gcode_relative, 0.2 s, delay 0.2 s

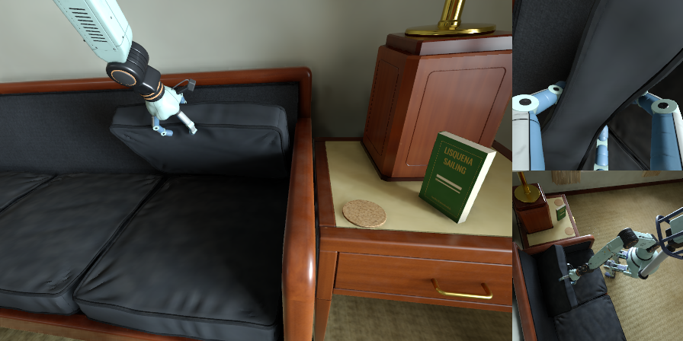R 461 525 700, 47 41 -78, -55 -56 -63, 84, tips 0 -56 147, 34 30 145, -37 32 144. Camera 228 -232 966, 46 72 -52, 81 -58 -8

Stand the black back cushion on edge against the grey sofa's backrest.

G91 G1 X-4.3 Y-5.3 Z-4.1 A-2.3 B2.8 C-0.3 S69.5
